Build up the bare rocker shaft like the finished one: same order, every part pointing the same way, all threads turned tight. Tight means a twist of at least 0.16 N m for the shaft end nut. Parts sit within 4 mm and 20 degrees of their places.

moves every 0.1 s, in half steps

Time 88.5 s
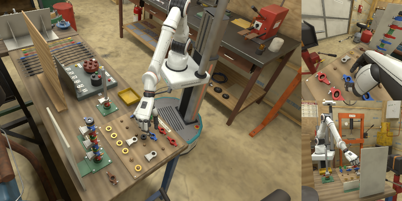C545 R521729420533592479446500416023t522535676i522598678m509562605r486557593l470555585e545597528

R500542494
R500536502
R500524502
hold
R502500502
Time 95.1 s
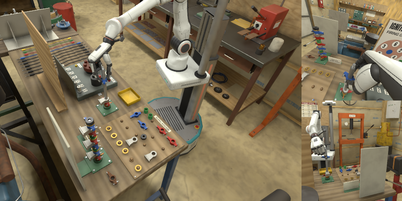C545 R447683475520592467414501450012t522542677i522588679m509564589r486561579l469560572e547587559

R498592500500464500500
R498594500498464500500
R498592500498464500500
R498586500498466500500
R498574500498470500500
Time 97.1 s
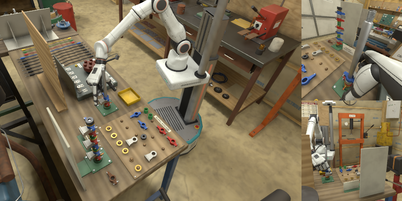C545 R447718475532592478444500417100t522484675i522649676m508562605r486556591l469556581e519601550

R496484504t500507501i500486502l501499504
R492466508t500512501
R488440507t500515501i500490500
R486422503t499513500i499492499
R486410495500502502500t499512500i499490500
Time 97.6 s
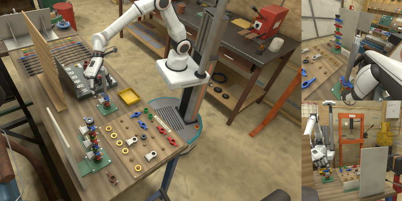C545 R444705475532592478443500418071t521503677i521629678m508562605r486557594l470555585e522598552

R491406490t500512500i500490500
R497406484502504500500t500512500i500489500
R501406480502506500500t500511500i500490500
R507408476500506500500t500509498i500489494
R511408475500508502500t500509493i500489486
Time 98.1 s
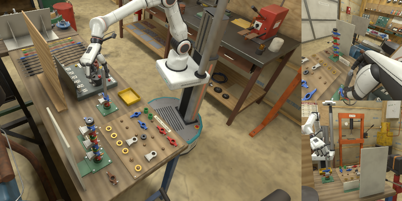C545 R443682471530592477440500420048t521518676i521613677m508562605r486557594l470555585e530594554

R516412469502512502500t501510485i502488479
R520416461502514504500t501508487i502490485
R524432453502518504500t501504502i500501505l500500499
R528454451504520504500t501504505i501493499l501500500
R535488448506524504500t502508493i501497496
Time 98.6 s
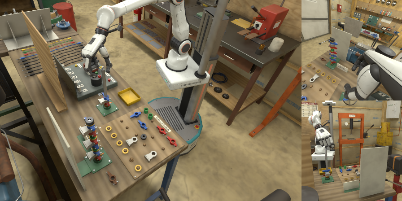C545 R449663458523594476427500432031t523528670i523598662m508562605r486557594l470555584e541590554

R537514446506526506500t501509486i501497493
R539542446504524506500i500501497
R535558448504522504500
R531572449504520502500t500499499i500500499
R526576453502518504500t500500499
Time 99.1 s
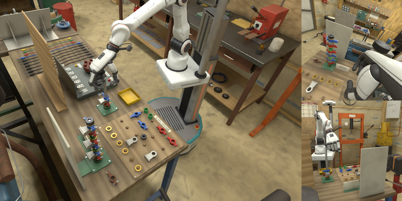C545 R457677443515596476414501449024t524535656i524598656m508562605r486557594l470555585e546589550

R524580457502516504500
R522580459502514502500
R520582459502514502500
R520584463502512502500
R520584463502512502500
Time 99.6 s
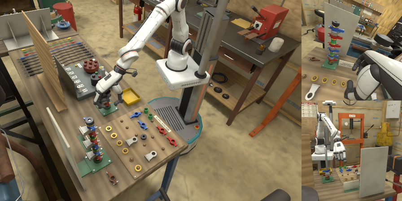C545 R462700432510597477408500460023t524535655i524598656m508562605r486557594l470555585e542593539

R518584465502512502500
R518582467502510502500
R518584469500508500500
R518582469500508500500
R517580473502508502500
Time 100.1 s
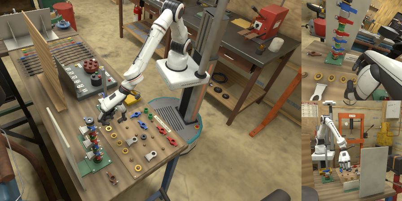C545 R467723422508597479405501468023t524535655i524598656m508562605r486557594l470555585e537602525

R515564477500506502500
R511548485500504500500
R504526494500504500500
R500508500
hold
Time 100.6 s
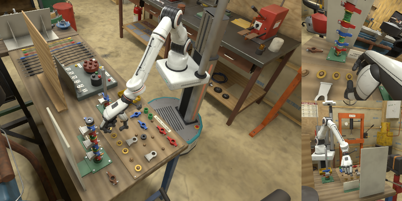C545 R468732419507597479404500471023t524535655i524598656m508562605r486557594l470555585e536607518

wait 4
R500496502
hold
hold
hold
R492512498
R486526493
R488536493
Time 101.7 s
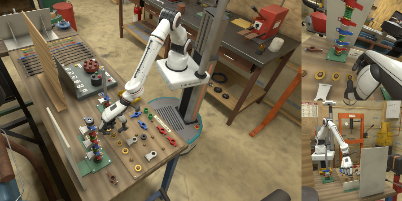C545 R466736417507598479404501471023t524535655i524598656m508562605r486557594l470555585e534610516

R494534498
R498526502
R500516502
R502506502
hold
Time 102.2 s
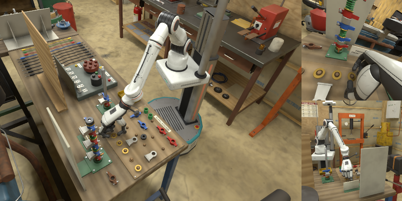C545 R466742417507597479404500471023t524535655i524598656m508562605r486557594l470555585e532613513

hold
hold
Rt501506500i501495500
hold
Ri500495500
Ri500495500
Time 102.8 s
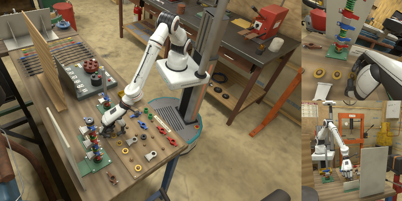C545 R466742417507597479404500471015t525541655i524593656m508562605r486557594l470555585e532613513

Ri500495500
Rt500501500i501495500
Rt500503500i500498500
Rt500500499i500498499
Rt500502498i500497498m500500497r500500497l500501497
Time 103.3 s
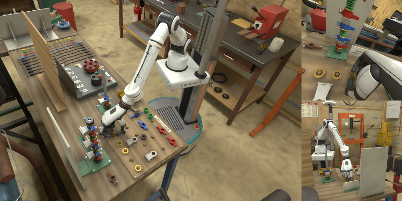C545 R466742417507597479404500471013t524541655i525590657m509562605r486557594l470555585e532613513

Rm500500495r500500496l500500496
R500496502t501504499i501495499r500500496
R500492502i501495499m500500495r500500496l501501496
R500484502t501506498m500500496r500500496
R502472502t500505498m500500496r500500496l501501497
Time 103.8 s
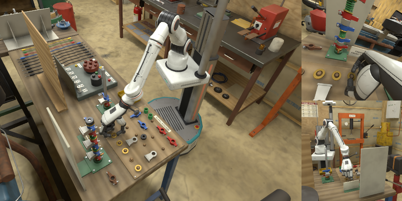C545 R466740417507597479404500471013t525541655i525589657m509562597r486557587l470557578e532613513

R502454504t499503499i500497499m500500496r500501496l500501497
R500432510m500501497
R497414516t500504499r499502498
R495402524
R493396530500500500500i501496498r499501499
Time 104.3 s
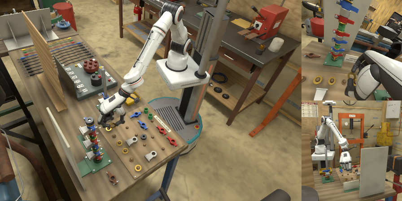C545 R465722420506597478404500471013t524541655i525589657m509563594r486559584l470558576e537604522

R490398534i501495498m500500499r500501498l500501499
R490400538t501505498m500500497r500501497l500501498
R488400541t501506498i501494497l500501497
R488400545t500507498m500501497r500501497
R486404549r500502498
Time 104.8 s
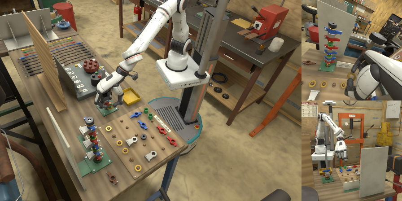C545 R462693431506597478404500471014t525541655i525589657m509564590r486560580l469559573e543594537

R483408553500502500500
R481410559
R481414565
R479418569
R476428575502502500500
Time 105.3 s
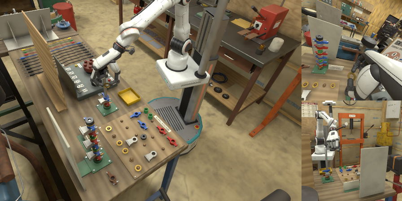C545 R457672446506597477404499472014t525541655i525589657m509564590r486561580l469559573e550588550

R474438585
R471452593502502498500
R471468597
R476488587
R483500569502502500500
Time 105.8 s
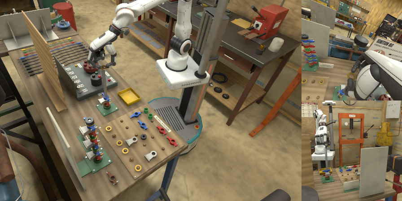C545 R449662470506597478404500473014t525541655i525589657m509564590r486561580l469559573e556586561

R490506544
R497504520
Rt501506498m500500499
Rt500504498i500496498
Rt500503499i500497499m500499502r500499502l501500501
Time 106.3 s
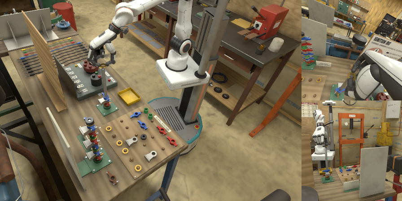C545 R448663474506597479403500474014t525541655i525589657m509564589r486561580l469559573e557586562

Rm500499504r500499503l501499502
R500500502m500499504r500498503l501499503
R498512502m500500503
R496526502
R498530502
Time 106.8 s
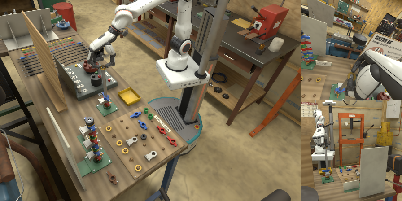C545 R448667474506598479403500474013t525541655i525589657m509563594r486559583l469558576e556586562

R500528502498500500500
R502530504494498500500
R502536504490496498500
R500542504484496495500r499500501l500500501
R500546504480494495500t501504498i501496498r499500500
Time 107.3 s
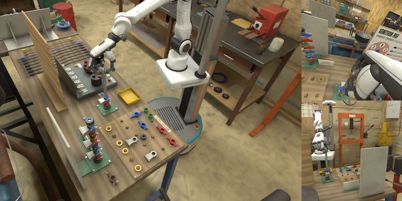C545 R448677474510595471404501471013t525541655i525589657m509563594r486559584l469558576e555586561

R500548506478494495500t501505498i501495498m500500498r500501499l500500499
R502552506480494495500m500500497r500501497l501501497
R500558504486494495500t500506498i501494497m500501496r500501497
R500572504492492498500i501493497r500501497l500501498
R502588502496490500500
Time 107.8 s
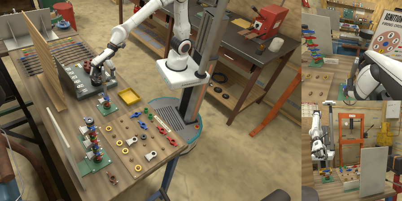C545 R448693473516590460407500463013t525542655i525589657m509564590r486560580l469559573e548587559

R502596502498490500500
R502596502500490500500m500500499l501500499
R502588502500490500500
R502572502500492500500
R502548502500494500500
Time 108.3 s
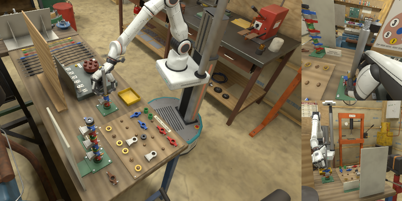C545 R448716473520590462411501455013t525542655i525589657m509564589r486560580l469559572e534592553

R502528502
R502510502
hold
hold
Ri501494498r499501499
Rt500501504i499503508m500500501r499501500
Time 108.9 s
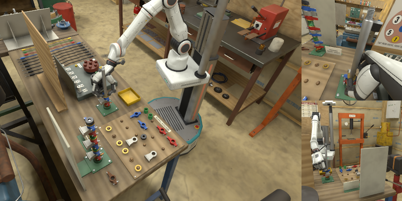C545 R448719473520590462411500455014t525542655i525589657m509564589r486561580l469559572e531594551

Rt499483518i496525521m500498506r500499502l500500501
Rt498459522i495549521m500497511r500496505l501498503
Rt497448515i499548511m500499509r501495509l501497507
Rt500466505i501536499m500500509r500498510
Rt498482498m500500507r500500508l500499505
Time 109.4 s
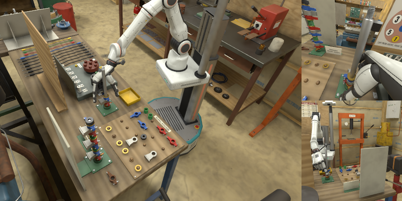C545 R448719474520590462411500455082t523497678i521639679m509562599r486556586l469556577e531594551

Rt499492498i500506498m500500505r500501505
Rr500500503l500500502
Rt499502500i499495501l501499504
R500490504t500509501i500487502
R498478508t500513501i500483502l501500503
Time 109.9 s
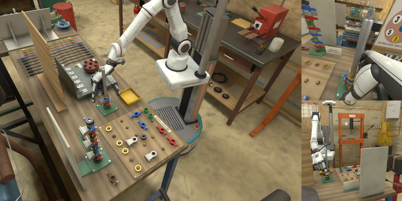C545 R448719474520590462411501455091t522490676i521642677m509562605r486557594l470555583e531594552

R495464514498504502500t500513500i500486500
R493456520500506502500t499511500i500489500
R497448528500510500500t499512500i500489500
R504440534502514500500t500513500i500487500
R520438537502516500500t500512500i500488500
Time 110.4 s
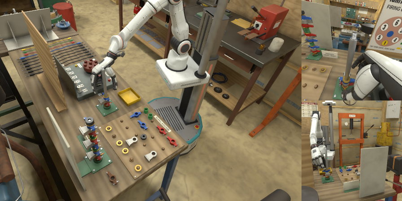C545 R447707479516590461408500462060t521509677i521620678m509562605r486557594l470556585e541589557

R534440536502516500500t500510500i500488500
R546452532502518500500t500510500i500488500
R557458527502518500500t500510500i500488500
R561470517502514500500t500510500i500489500
R560482509502512500500t500510500i500495500
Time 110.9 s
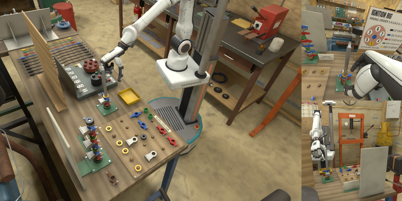C545 R458694487509591459403499478035t521525677i522602678m509562605r486557594l470556585e562585567

R558488505502512498500t500505500i500499500
R552492501502510498500t500505499i500493499m500500499r500501499l500500499
R548496496502508498500t500501500i500498500m500500501r500501500l500499500
R548500494502506498500t500502500i500498500m500500501l500499500
R549502490500508498500t501511498i501491498m500500498r500500498l500500498
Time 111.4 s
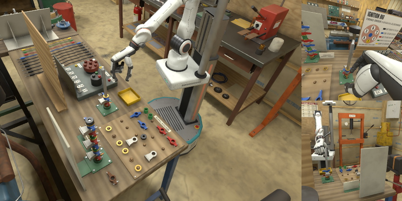C545 R472692487505591460401500487026t521532676i522598678m509562605r486558593l470555584e574586575

R547504488500508498500t500502500i499500500m500501500r500500501l500501500
R545506486500506498500i499502500r500500501
R547508484500508498500t500496501m500500502
R551514478502508498500
R555518473502508500500
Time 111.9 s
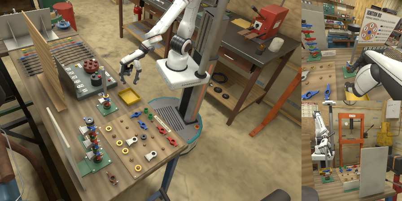C545 R484694483502592460400500495024t521535676i521598678m509562606r486557594l469556584e577587581

R558524469500510500500
R558526465500510498500
R556530461500508498500
R552534458500508498500
R550538460500508498500
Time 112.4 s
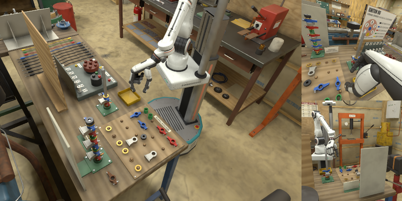C545 R499702473497592461400499505024t522535676i521598678m509562606r486557594l469556584e570586578

R548538460500506498500
R546542460500506498500
R544544460500506498500
R544548462500504498500
R542548466500504498500
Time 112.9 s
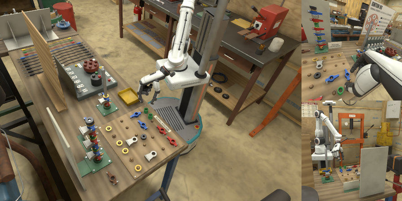C545 R512713462495592461401499511024t522535676i521598678m509562606r486557594l469556584e564585561

R537546474
R533542480498502498500
R527534489
R518526497
R510514498500500500500
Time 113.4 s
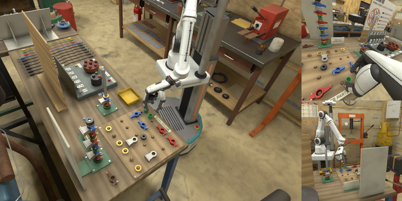C545 R520724457494592461401500514024t522535676i521598678m509562606r486557594l469556584e564587547

hold
R500498502
hold
R498500502
R490508502
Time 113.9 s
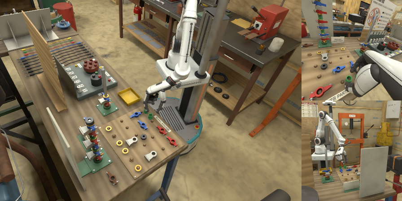C545 R520725457494592461401500514024t522535676i521598678m509562606r486557594l469556584e564588546

R482518499
R484536499
R492548502
R500542502
R500526502
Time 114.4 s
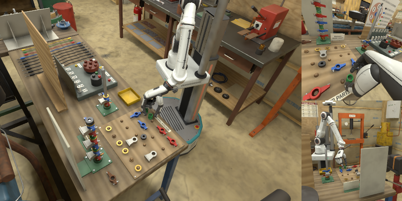C545 R518734456495592461401500514024t522535676i521598678m509562606r486557594l469556584e562591537

R500510502
R500502504
hold
hold
Rt500503500i500498500
Rt500505500i500496500
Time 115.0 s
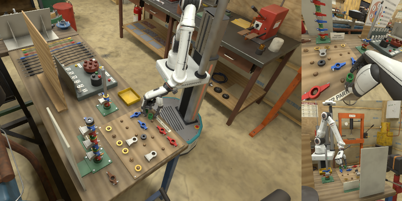C545 R518736456494592461401500514023t522535676i522598678m509562606r486557594l469556584e561591536

hold
Rt500504500i500496500
Rt500503500i500496500
Rt500503500i500496500
Rt500503500i500496500
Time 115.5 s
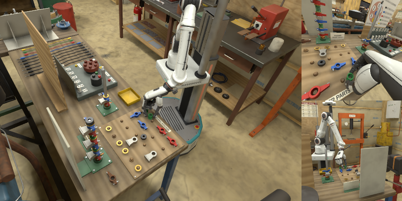C545 R518736456494592461401500514013t522542676i522591678m509562606r486557594l469556584e561591536

Rt499504500i500496500
Ri500495500
Rt500501499i500498499m500500499r500500499
Rt501505498i501494498m500500496r500500497l501500498
Rt501507498i501493498m500499495r500500496l501501496
Rm500500495r500500496
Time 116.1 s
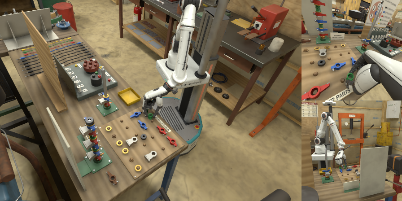C545 R518736456494592461401500514011t522543676i522589678m509562602r486558591l470556583e561591536

R500496502m500500495r500500496l501501496
R500492500m500500495r499500496l501501497
R500488500m500500496r499500496l501501497
R500486502m500500496r500501496l500501497
R500478502m500500496r500501496l500500497
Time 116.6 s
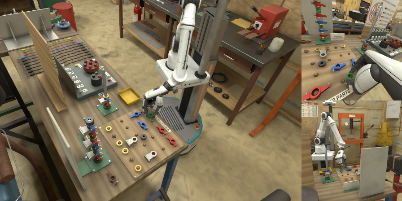C545 R518734456494592461401500514011t522543676i522589678m509562596r486558586l470558578e562591537

R498466502m500500496r500501496l500500497
R496446502m500500496r500501496l500501497
R490426504
R484410505500502500500m500502498r499502498l500501498
R476398507
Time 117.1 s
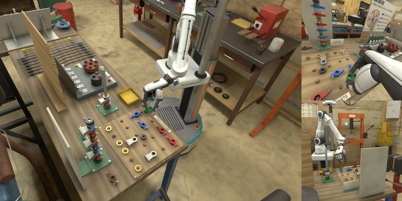C545 R516721457494592461401500514011t522543676i522589678m509562590r486559581l469559573e563586552

R472394507500502500500
R465398510500504500500
R461400510500504500500
R457402512500504500500
R451402514500506500500
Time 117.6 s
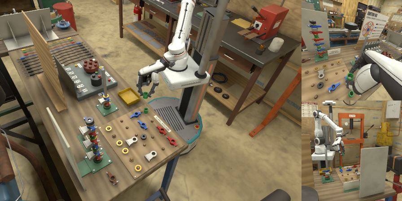C545 R508693459494592461401500517012t522543676i522589678m509564590r485560580l469559572e566585571

R447406515500506500500
R443408517500506502500
R439412519500506502500
R431418521500508502500
R425426522500508502500
